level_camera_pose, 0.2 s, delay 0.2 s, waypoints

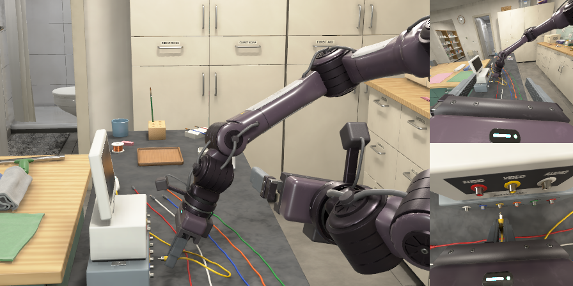R -90 598 1238, -43 90 -4, -10 0 100, 9. L 113 274 792, -19 10 98, 96 21 17, 110. Camera 641, 0 27 96, 100 0 0
R478650559457590496490500600009 L528569448481510598596521517110

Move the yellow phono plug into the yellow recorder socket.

R476650559457590496491500600000
